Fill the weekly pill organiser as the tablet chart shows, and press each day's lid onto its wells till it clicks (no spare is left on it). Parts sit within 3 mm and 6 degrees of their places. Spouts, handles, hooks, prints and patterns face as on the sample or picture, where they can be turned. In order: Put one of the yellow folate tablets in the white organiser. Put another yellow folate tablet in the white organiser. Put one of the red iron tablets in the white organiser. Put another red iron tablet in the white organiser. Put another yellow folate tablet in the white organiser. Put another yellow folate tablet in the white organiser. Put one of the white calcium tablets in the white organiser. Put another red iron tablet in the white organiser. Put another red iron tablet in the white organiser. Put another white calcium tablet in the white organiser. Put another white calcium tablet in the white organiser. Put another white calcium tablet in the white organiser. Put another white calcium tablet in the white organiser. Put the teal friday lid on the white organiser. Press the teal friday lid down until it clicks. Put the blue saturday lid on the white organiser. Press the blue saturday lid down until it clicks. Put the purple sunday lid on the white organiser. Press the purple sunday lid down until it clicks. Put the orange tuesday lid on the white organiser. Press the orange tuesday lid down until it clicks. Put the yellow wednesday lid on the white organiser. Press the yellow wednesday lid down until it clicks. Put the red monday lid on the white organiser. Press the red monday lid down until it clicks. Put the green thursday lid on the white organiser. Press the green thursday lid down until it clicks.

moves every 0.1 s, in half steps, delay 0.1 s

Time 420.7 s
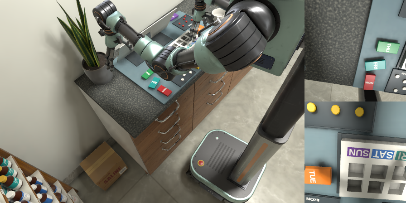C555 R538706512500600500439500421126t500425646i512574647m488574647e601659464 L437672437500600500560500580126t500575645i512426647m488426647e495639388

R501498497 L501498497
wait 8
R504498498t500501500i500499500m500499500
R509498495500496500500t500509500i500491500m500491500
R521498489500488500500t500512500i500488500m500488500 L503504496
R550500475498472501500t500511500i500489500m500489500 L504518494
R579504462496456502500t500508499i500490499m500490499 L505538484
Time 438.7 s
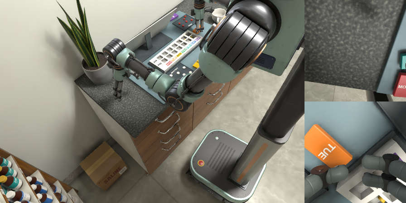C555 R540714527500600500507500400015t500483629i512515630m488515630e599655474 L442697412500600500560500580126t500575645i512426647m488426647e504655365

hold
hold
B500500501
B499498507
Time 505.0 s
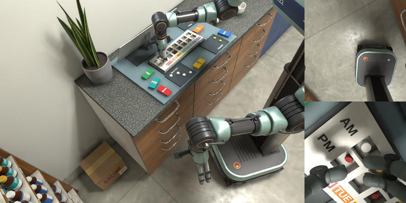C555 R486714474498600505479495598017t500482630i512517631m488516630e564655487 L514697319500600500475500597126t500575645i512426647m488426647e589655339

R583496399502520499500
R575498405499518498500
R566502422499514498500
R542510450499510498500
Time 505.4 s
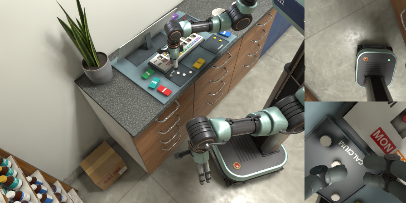C555 R501714455499600505492495600017t500482630i512517631m488516630e577661474 L514697319500600500475500597126t500575645i512426647m488426647e589655339

R523518475
R508518494500502500500
R503514501
hold
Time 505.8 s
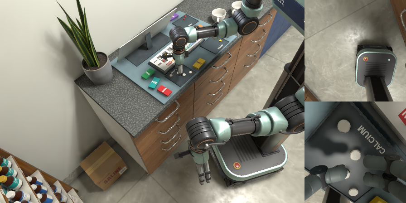C555 R506718450500600505495495600017t500482630i512517631m488516630e583663467 L514697319500600500475500597126t500575645i512426647m488426647e589655339

R500500500
R502498499
hold
hold
R503502501
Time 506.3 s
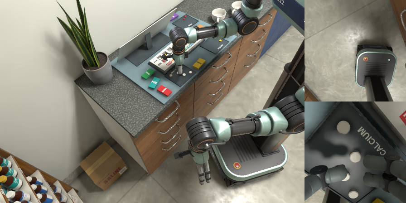C555 R506718450500600505495495600017t500482630i512517631m488516630e583663467 L514697319500600500475500597126t500575645i512426647m488426647e589655339

R504508503
R504518503500498500500
R502526504
R501522502
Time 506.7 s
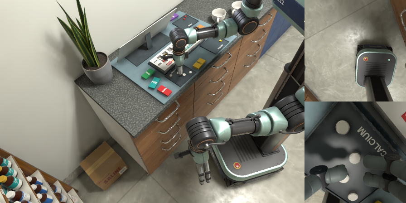C555 R506720450500600505495495600017t500482630i512517631m488516630e583663467 L514697319500600500475500597126t500575645i512426647m488426647e589655339

R503514501t500505500i500496500m500496500
Ri500495500m500495500
R503500501i500495500
Rt500501499i500499499m500499499
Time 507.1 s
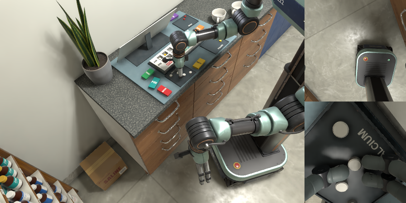C555 R506724450500600505495495600011t500485630i512514631m488514630e583663467 L514697319500600500475500597126t500575645i512426647m488426647e589655339

Rt500501498m500500499
Rt500503498i500498498m500499499
Ri500498499
R503492501
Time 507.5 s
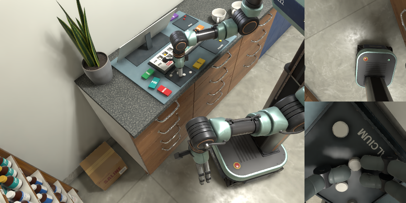C555 R506724450500600505495495600009t500486629i512514630m488512630e583663467 L514697319500600500475500597126t500575645i512426647m488426647e589655339

R503482501
R501466502i500497499
R499456507500502500500
R491458527500504500500
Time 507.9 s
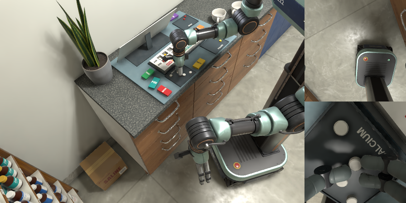C555 R506721450500600505495495600009t500487629i512514630m488511629e583663467 L514697319500600500475500597126t500575645i512426647m488426647e589655339

R484470553500508500500
R474484585500514500500
R465494608500518500500
R463500609500518500500
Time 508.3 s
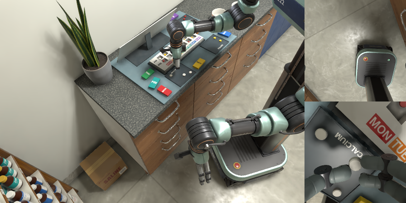C555 R502714460500600506500494600009t500487629i512514630m488511629e579661478 L514697319500600500475500597126t500575645i512426647m488426647e589655339

R469504594500516500500
R483512558500512500500
R494518528
R499518507
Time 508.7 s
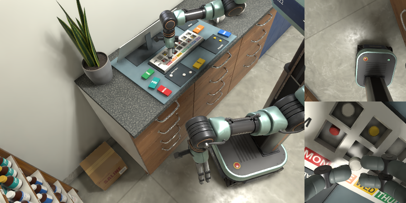C555 R496716479501600505512495599009t500487629i512514630m488511629e573655493 L513697320500600500475500597126t500575645i512426647m488426647e589655339

R502514499
hold
hold
R503498501
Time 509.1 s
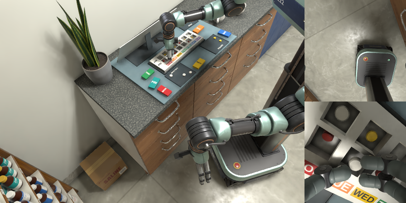C555 R495719480501600505512494599009t500487629i512514630m488511629e573655493 L514697319500600500475500597126t500575645i512426647m488426647e589655339

hold
Rt500501499
R502498499500498500500t500501500i500499500
R502498499500496500500t500499500i500501500m500501500
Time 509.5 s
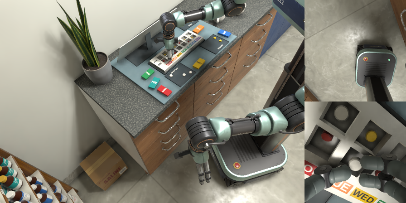C555 R495719480501600506512494599009t500487629i512514630m488511629e573655493 L514697319500600500475500597126t500575645i512426647m488426647e589655339

Rt500498500i500503500m500502500
Rt500499500i500501500m500501500
R503494501t500498500i500502500m500502500
R502488499t500497500m500503500
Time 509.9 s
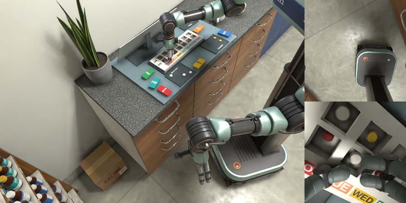C555 R495719480501600505510494599011t500486629i512516631m488512629e573655493 L514697319500600500475500597126t500575645i512426647m488426647e589655339

R503478492
R503472480t500498500m500503501
R503478449
R502488416500502500500
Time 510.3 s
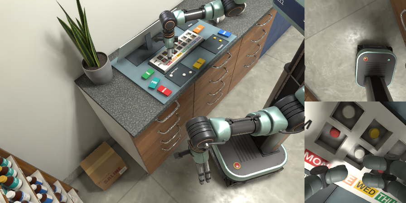C555 R496715478501600506510494599016t500483629i512517631m488516630e573655493 L514697319500600500475500597126t500575645i512426647m488426647e589655339

R503496386
R503496377500502500500
R505500392498502501500
R505504421
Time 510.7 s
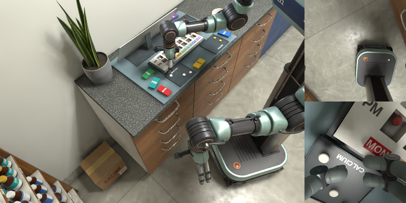C555 R496714455501600505512495599017t500483629i512517631m488516630e572660474 L514697319500600500475500597126t500575645i512426647m488426647e589655339

R504514460
R503520483
R501516497
R501508502
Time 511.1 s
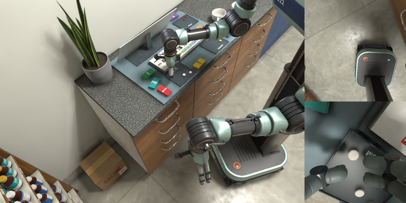C555 R496718446501600505512495599017t500483629i512517631m488516630e573661464 L514697319500600500475500597126t500575645i512426647m488426647e589655339

hold
hold
hold
R503502501
R502508499503502501500
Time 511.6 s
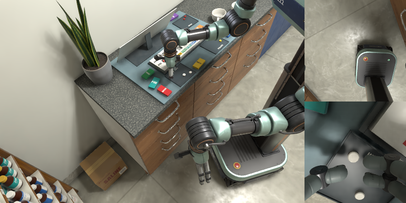C555 R496718447501600505512495599017t500483629i512517631m488516630e573661464 L514697319500600500475500597126t500575645i512426647m488426647e589655339

R502518499
R502524499
R503522501
R503512501t500505500i500496500m500496500
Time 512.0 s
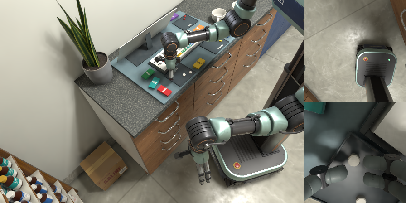C555 R496722446500600506513494599017t500483629i512517631m488516630e573661463 L514697319500600500475500597126t500575645i512426647m488426647e589655339

R503504501i500495500
Ri500495500m500495500
Rt500501499i500499499m500499499
Rt500501499i500499499
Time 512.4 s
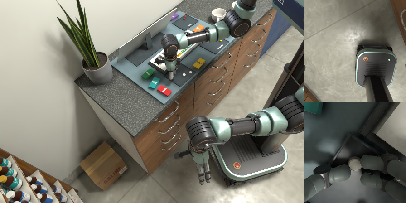C555 R496724447500600506513494599009t500486629i512513631m488512630e573661463 L514697319500600500475500597126t500575645i512426647m488426647e589655339

Rt500502499i500498499m500500499
Rm500499500
R502492499
R503482501
R501466502t500502499
R502454508500498500500
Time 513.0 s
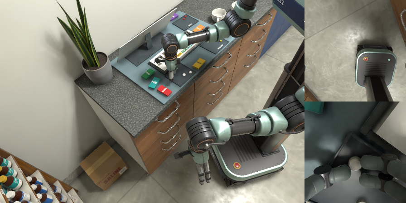C555 R496722446500600506513494599009t500487629i512514631m488512630e573661463 L514697319500600500475500597126t500575645i512426647m488426647e589655339

R503458528500496500500i500497499
R503470555500494500500
R504486588500492500500
R504494617500488500500
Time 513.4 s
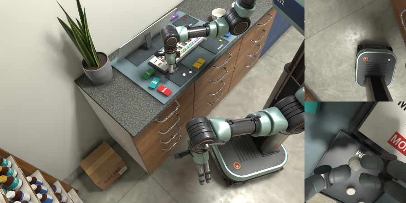C555 R496714454500600506510494599009t500487629i512514631m488511630e573660473 L514697319500600500475500597126t500575645i512426647m488426647e589655339

R505498632500486500500
R506498634500486500500
R506498622500488500500
R504500608500488500500
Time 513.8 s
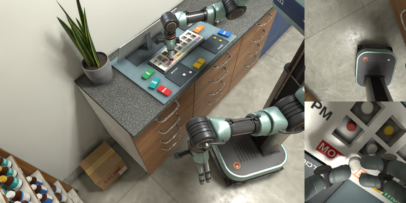C555 R497714477500600506501494600009t500487629i512514631m488511630e574656493 L514697319500600500475500597126t500575645i512426647m488426647e589655339

R502508571500492500500
R502516539
R503520514
R504518503
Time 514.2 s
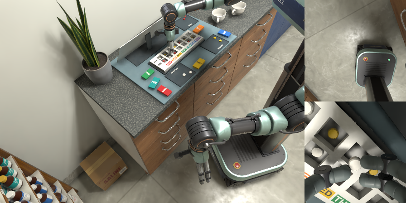C555 R497716494499600505496495600009t500487629i512514631m488511630e575649506 L514697320500600500475500597126t500575645i512426647m488426647e589655339

hold
hold
R502498499
hold
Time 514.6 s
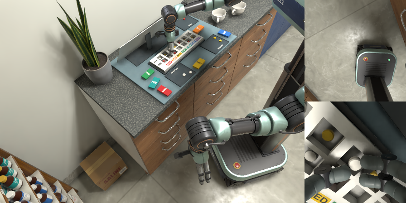C555 R497719494499600506496494600009t500487629i512514631m488511630e575650505 L514697319500600500475500597126t500575645i512426647m488426647e589655339

hold
hold
R501496497
hold
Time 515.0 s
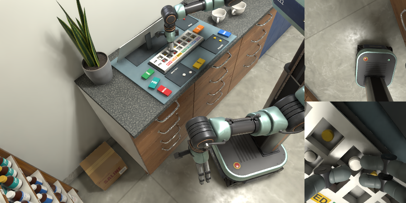C555 R497719494499600506496494600009t500487629i512514631m488511630e575650505 L514697319500600500475500597126t500575645i512426647m488426647e589655339

R502498499500498500500i500498499
Rt500501500i500499500
R502498499500496500500t500499500i500501500m500501500
Rt500498500i500502500m500503500
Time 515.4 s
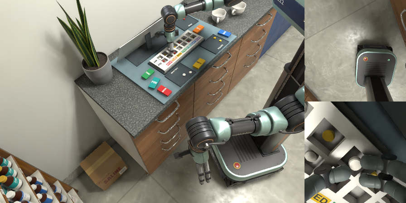C555 R497719494500600506495494600009t500487629i512514631m488511630e575650505 L514697319500600500475500597126t500575645i512426647m488426647e589655339

R504496498t500499500i500501500m500501500
R504492498t500496500i500503500m500504500
R504488498m500503501
R504480494m500503501
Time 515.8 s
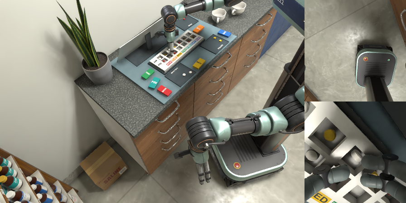C555 R497719494499600506493494600013t500485629i512515631m488513630e575650505 L514697319500600500475500597126t500575645i512426647m488426647e589655339

R509474482500498500500m500502501
R519480454500496500500
R531490424500492500500
R539496395500490500500
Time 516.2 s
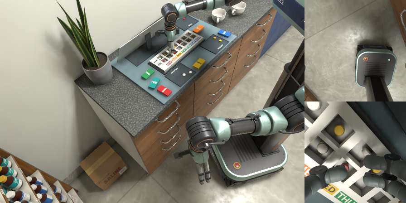C555 R498715490499600506492494600018t500482629i512517631m488516631e576650504 L514697319500600500475500597126t500575645i512426647m488426647e589655339

R544496379500488500500
R546496371500488500500
R546498375500488500500
R542500389499490498500
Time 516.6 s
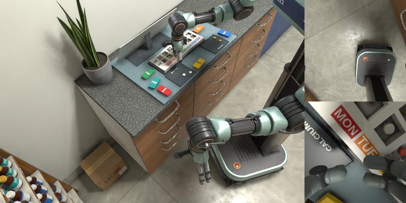C555 R506714466499600506484494599018t500482629i512517631m488517631e583660486 L514697319500600500475500597126t500575645i512426647m488426647e589655339

R533502411499492498500
R523510443500494500500
R511518474
R505518493
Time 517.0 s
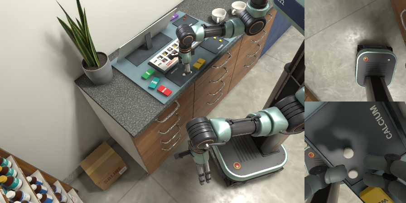C555 R513715447499600505478494597018t500482629i512517631m488517631e590663465 L514697319500600500475500597126t500575645i512426647m488426647e589655339

R502514499
hold
hold
hold
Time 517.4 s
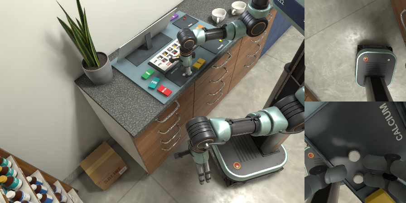C555 R514718446499600505478494597018t500482629i512517631m488517631e591663463 L514697319500600500475500597126t500575645i512426647m488426647e589655339

R501502502
R499508503498500501500
R499518503
R501524502
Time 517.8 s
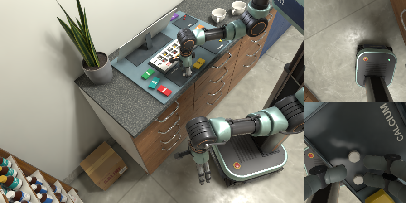C555 R513719446499600505478495597018t500482629i512517631m488517631e591663464 L514697319500600500475500597126t500575645i512426647m488426647e589655339

R503522501
R502512499t500505500i500495500m500496500
R502504499t500506500m500495500
Ri500495500m500495500
